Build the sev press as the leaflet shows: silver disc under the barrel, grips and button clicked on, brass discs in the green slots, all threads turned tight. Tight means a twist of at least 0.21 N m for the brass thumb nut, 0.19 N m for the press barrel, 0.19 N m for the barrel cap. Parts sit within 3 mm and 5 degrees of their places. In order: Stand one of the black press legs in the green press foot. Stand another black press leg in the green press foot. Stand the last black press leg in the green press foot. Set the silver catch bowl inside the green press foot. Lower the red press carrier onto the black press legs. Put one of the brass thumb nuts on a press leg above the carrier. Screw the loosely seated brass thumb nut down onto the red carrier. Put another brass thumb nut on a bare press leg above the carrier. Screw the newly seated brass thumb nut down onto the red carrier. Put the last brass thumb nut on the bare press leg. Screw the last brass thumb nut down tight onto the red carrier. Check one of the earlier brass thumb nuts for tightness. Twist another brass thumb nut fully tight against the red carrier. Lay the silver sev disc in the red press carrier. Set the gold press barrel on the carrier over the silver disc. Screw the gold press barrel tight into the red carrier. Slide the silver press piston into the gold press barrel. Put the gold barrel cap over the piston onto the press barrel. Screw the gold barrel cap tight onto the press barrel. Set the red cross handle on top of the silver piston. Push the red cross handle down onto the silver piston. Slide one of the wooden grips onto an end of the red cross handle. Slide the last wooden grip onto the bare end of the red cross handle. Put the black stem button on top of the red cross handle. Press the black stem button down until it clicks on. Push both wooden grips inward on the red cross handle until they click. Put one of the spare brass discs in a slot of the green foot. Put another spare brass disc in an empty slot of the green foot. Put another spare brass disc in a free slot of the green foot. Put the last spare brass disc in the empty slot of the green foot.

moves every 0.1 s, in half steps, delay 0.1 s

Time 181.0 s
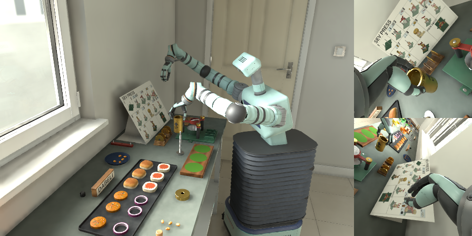C521 R486613713499600500443500418013t513527604i518553605m503553605e555608754 L509643625499600499593501463047t513491604i517432605m503431605e569606554

L562458580501468499500
L560462582500470500500
L559476578500472500500
L554490571500474500500
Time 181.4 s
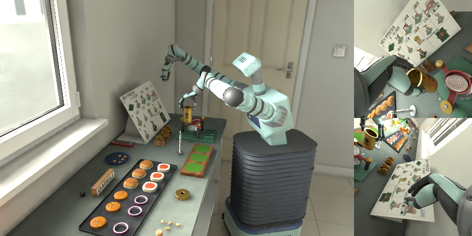C521 R486613713499600500443500418013t513527604i518553605m503553605e555608754 L523636643499600499599500486047t512491604i517432605m503431605e569591570

L541496550501480499500
L525496529503488500500
L512496511501494501500
hold
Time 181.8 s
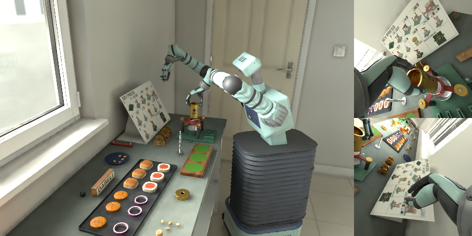C521 R486613713499600500443500418013t513527604i518553605m503553605e555608754 L530636652500600500600500498047t512491604i517432605m503431605e570586578

hold
hold
L504504498501500499500
L506514497503500497500
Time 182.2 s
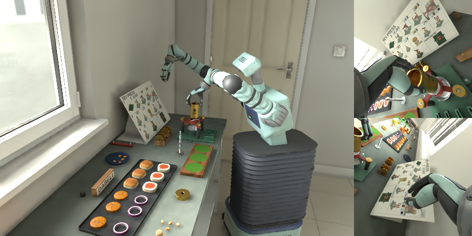C521 R486613713499600500443500418013t513527604i518553605m503553605e555608754 L530636653500600500600500499047t512491604i517432605m503431605e569586579

L504514498
L503510497
L504508498
L504504498
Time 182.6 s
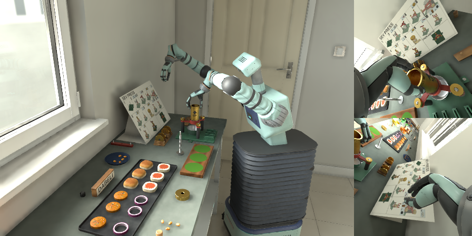C521 R486613713499600500443500418013t513527604i518553605m503553605e555608754 L530640653501600501600499499047t512491604i517432605m503431605e568588579

hold
L503496497
hold
hold
L503496500501516499500
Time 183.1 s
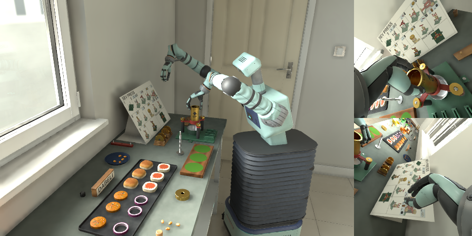C521 R486613713499600500443500418013t513527604i518553605m503553605e555608754 L530641653501600501600499499047t512491604i517432605m503431605e568588579

L504496498501532499500
L504496498500538500500
L504496498500540500500
L504496498500540500500
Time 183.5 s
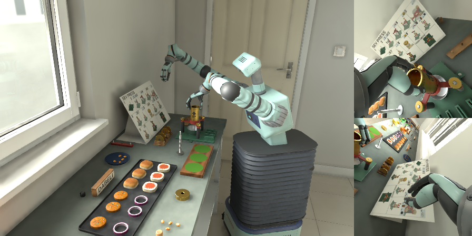C521 R486613712499600500443500418013t513527604i518553605m503553605e555608754 L530641653501600500597499476047t513491605i517432605m503431605e567593574

L503496500500538500500
L503496500500538500500
L504496498500538500500
L504496498501538499500
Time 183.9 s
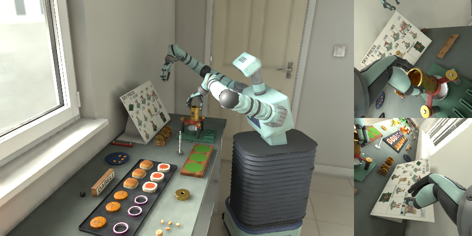C521 R486613712499600500443500418013t513527604i518553605m503553605e555608754 L531641653501600500584499446047t513491605i517432605m503431605e564602567

L501496499501538499500
L503496497500538500500t499478497
L504496498500538500500
L503496500500538500500
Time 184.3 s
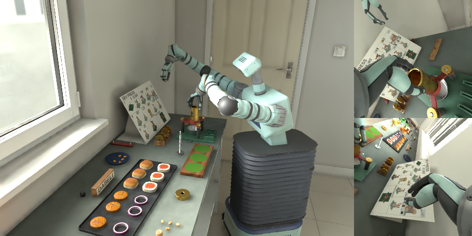C521 R486613713499600500443500418013t513527604i518553605m503553605e555608754 L531641653502600500565499424047t512491605i517432605m503432605e563609564

L501498499500536500500t499484498i500510499m501506499
L501498499500522500500t500494500i500503500m500502500
L501498499500508500500t501500500i500499500m500499500
Lt500501500i500498500m500498500
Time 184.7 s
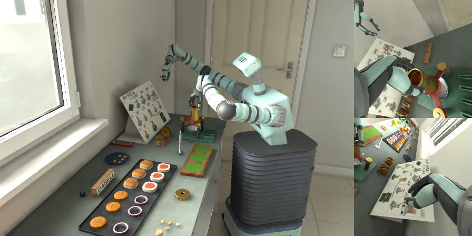C521 R486613713499600500443500418013t513527604i518553605m503553605e555608754 L531641653501600500551499414048t512493605i518432605m503432605e562613564

Lt500501500i500498500m500498500
Lt500501500i500497500m500497500
L504496498t500504500i500494500m500494500
Lt500510499i500490500m500490500
Lt500508500
Lt500504500
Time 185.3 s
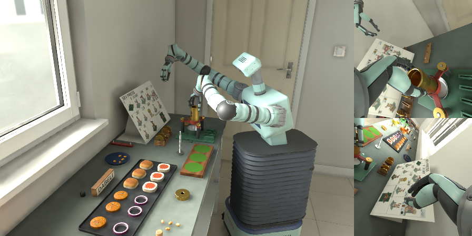C521 R486613713499600500443500418013t513527604i518553605m503553605e555608754 L531641653502600500551499414061t513498605i518424605m503424605e562613564

hold
hold
L497496500
L472494506501494501500
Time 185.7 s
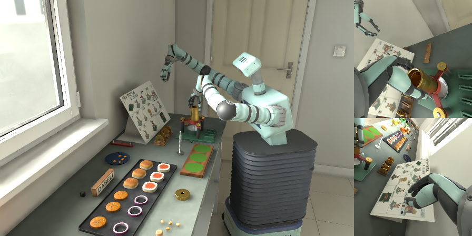C521 R486613713499600500443500418013t513527604i518553605m503553605e555608754 L530641653502600500551499414070t513502605i518420605m503419605e562613564

L448492514500490503500
L447492521500488503500
L460494531501488501500t500494501
L480496542500486500500t504492502
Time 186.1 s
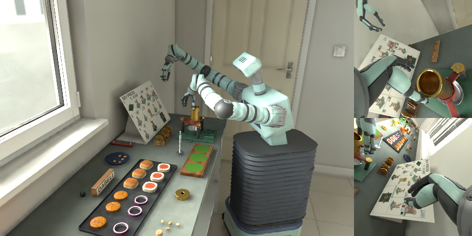C521 R486613712499600500443500418013t513527604i518553605m503553605e555608754 L519641657501600500558500418075t507507603i518420605m503419605e559613571

L498496545499486501500t507491502
L520494540499486501500t511493502
L535496530500486503500t513497501
L544498511501486501500t514503501
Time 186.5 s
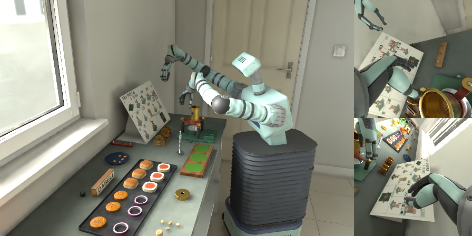C521 R486613713499600500443500418013t513527604i518553605m503553605e556608755 L521640666501600499565499424060t509492605i518420605m503419605e558609578

L545500490501484501500t510508500
L537498472500486500500t505511499
L526498458500486500500t500511499
L509498453501486499500t497511498
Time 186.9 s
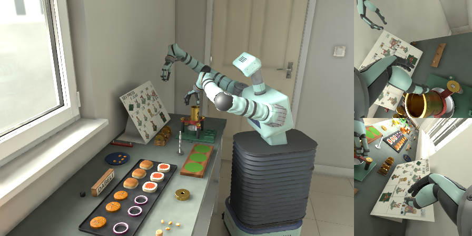C521 R486613713499600500443500418013t513527604i518553605m503553605e555608754 L528640663500600500572500431064t522497605i518420605m503419605e560606575

L493498452500488500500t493508499
L476498458500488500500t491504499
L462496470500488500500t490500500
L454496487499488499500t492495501
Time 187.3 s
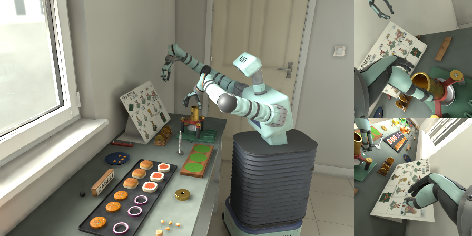C521 R487613712499600500443500418013t513527604i518553605m503553605e555608754 L524641653500600501579500439081t519513602i518420605m503419605e563605568

L452498507499486499500t491490502
L464498529500486500500t497488502
L483496542499486501500t502490502
L504496542499486501500t507492502
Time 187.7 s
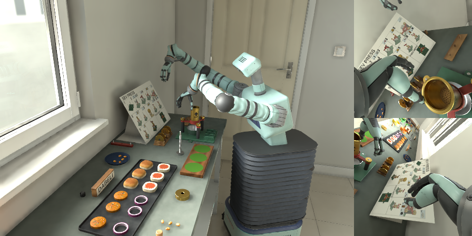C521 R486613712500600500443500418013t513527604i518553605m503553605e555608754 L516641656501600500584499446072t503504603i518420605m503419605e561605572

L522496538501486501500t511495502
L537498524501486501500t514501501
L547500509501486501500t514507500
L546502486501486501500t509512499
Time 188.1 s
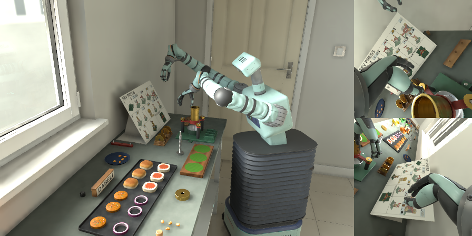C521 R486613713499600500443500418013t513527604i518553605m503553605e555608755 L520640663501600500589499454057t512489605i518420605m503419605e561601580

L539500468500486500500t504514499
L524498457500486500500t498513499
L508498450500488500500t496511499
L489498451500488500500t491506499
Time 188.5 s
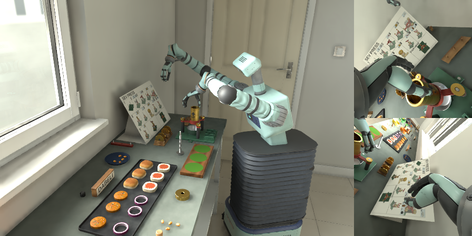C521 R486613713499600500443500418013t513527604i518553605m503553605e555608754 L526641657500600500593500464072t523504604i518420605m503419605e564597575

L475498457500488500500t490501500
L461498471499488499500t489496501
L452498490499486499500t490491502
L455500513500486500500t497488502
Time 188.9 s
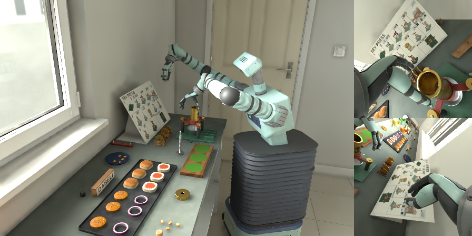C521 R487612712499600500443500418013t513527604i518553605m503553605e555608754 L521641649501600500596499473080t509512602i518420605m503419605e565598571

L470498529500486500500t503489502
L491498538499486501500t508491502
L511498541500486503500t512494502
L528498535501486501500t514500502
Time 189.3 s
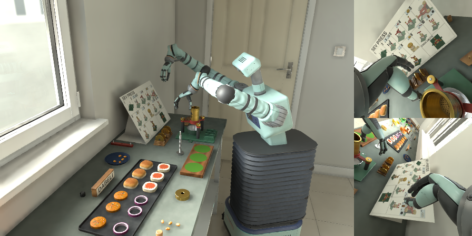C521 R486613712499600500443500418013t513527604i518553605m503553605e555608754 L514641655501600500598499482062t502494603i518420605m503419605e563597579

L542500523501486501500t515508501
L547502503500486503500t510513500
L546500483500486500500t504515499
L539498465500486500500t499513498
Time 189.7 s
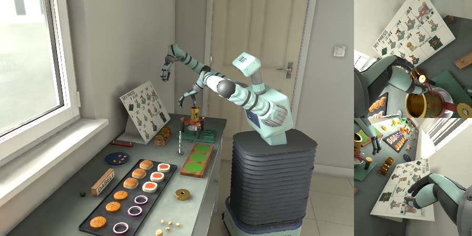C521 R486613713499600500443500418013t513527604i518553605m503553605e555608755 L522641659500600500600500492062t521494605i518420605m503419605e564593584

L531498458500488500500t496515498
L537500469t488519498
L543502483t481522498
L538502489t477528497
